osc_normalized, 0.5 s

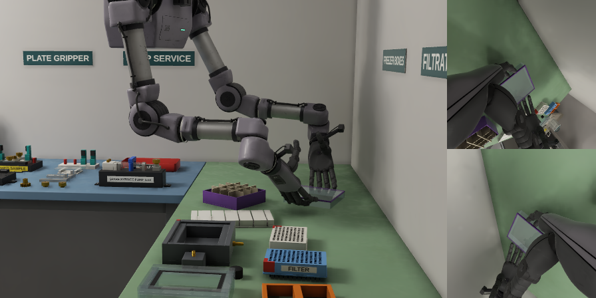R 507 -58 970, 34 93 14, 28 4 -96, 96, tips 15 -37 107, 29 132 104, 5 136 104, -19 134 101, -45 125 82. L 535 90 971, 4 -99 14, -26 12 96, 96, tips 15 38 106, 29 -132 104, 5 -135 104, -19 -135 100, -45 -125 82. Base. Camera 778 -1675 1290, -30 94 -16, 95 31 0

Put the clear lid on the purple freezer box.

[-0.283, -0.051, 0.286, 0.002, 0.001, -0.067, -1.00, 0.000, 0.000, 0.000, 0.000, 0.000, 0.000, 0.000, -0.016, 0.012, 0.000, -0.005, 0.006, 0.000, 0.000, 0.000, -0.241, -0.061, 0.286, 0.001, 0.000, -0.065, -1.00, 0.000, 0.000, 0.000, 0.000, 0.000, 0.000, 0.000, 0.007, 0.004, 0.003, 0.006, 0.004, 0.000, 0.000, 0.000, 0.000, 0.000, 0.000]
